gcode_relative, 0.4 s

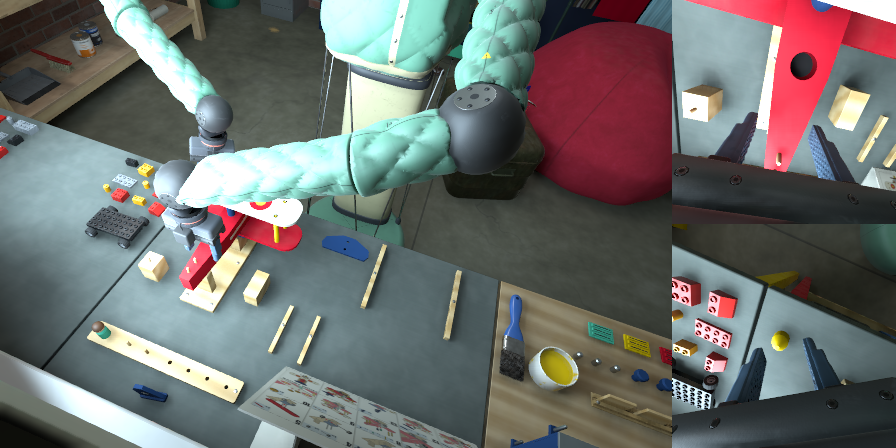R 463 -350 69, 14 -16 -98, -55 81 -21, 44. L 718 -198 136, 0 0 -100, 0 100 0, 60. Base. Camera 1080 187 854, -60 -15 -78, -35 93 9

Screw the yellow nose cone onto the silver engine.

T1 G91 G1 X17.7 Y-9.3 Z-10.6 A8.0 B6.4 C-3.3 S44.0
T2 G91 G1 X0.8 Y0.3 Z-19.6
